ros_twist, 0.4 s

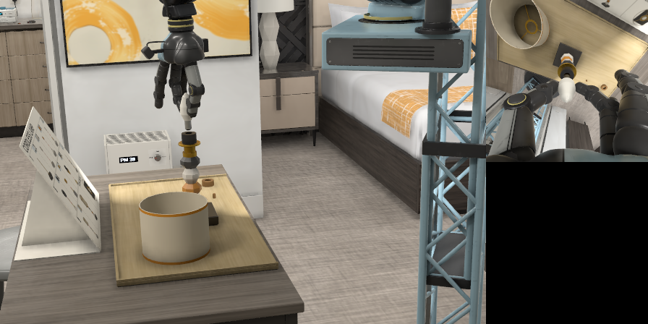R 516 175 301, -1 -1 -100, 76 -65 0, 27, tips 0 -27 176, 30 95 176, 0 24 178, -30 96 176. Camera -218 1822 683, 33 -90 -28, -94 -33 -3

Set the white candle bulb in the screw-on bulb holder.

twist: {linear: {x: 0.000, y: 0.001, z: -0.036}, angular: {x: 0.02, y: -0.01, z: 0.00}}
gripper: {position: 0.013}
thumb: {thumb_x: 0.000, thumb_y: 0.000, thumb_z: 0.000}
index: {index_x: 0.000, index_y: 0.000, index_z: 0.000}
middle: {middle_x: 0.000, middle_y: 0.000, middle_z: 0.000}
ring: {ring_x: 0.000, ring_y: 0.000, ring_z: 0.000}
